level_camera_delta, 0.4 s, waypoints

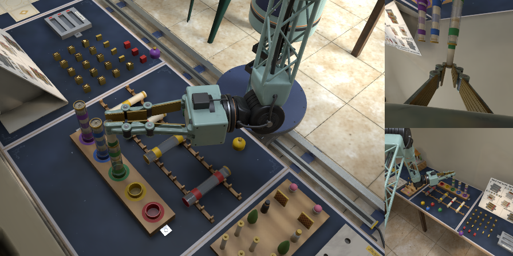R -138 656 513, -99 -1 -14, 14 -1 -99, 20. Base. Camera 896, 4 79 61, 100 -5 0

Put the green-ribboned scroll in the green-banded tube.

R500551500500499500491 B500500500
